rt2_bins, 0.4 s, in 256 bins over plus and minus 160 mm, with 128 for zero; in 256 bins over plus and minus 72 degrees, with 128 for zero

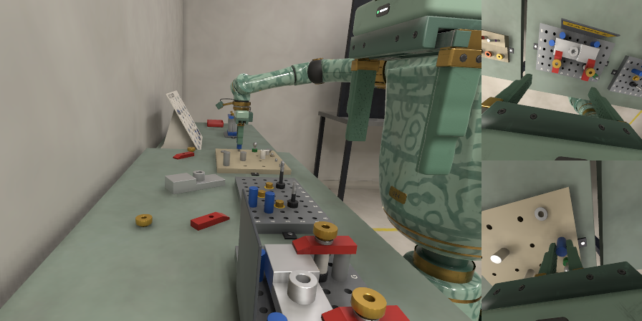R 457 -560 43, 0 0 -100, 0 -100 0, 19. L 420 343 224, -1 -1 -100, 0 -100 1, 110. Base. Camera 582 597 269, -11 -96 -25, -99 10 6

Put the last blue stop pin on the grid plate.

0 130 161 162 128 128 128 255 128 128 128 128 128 128 0 128 128 128
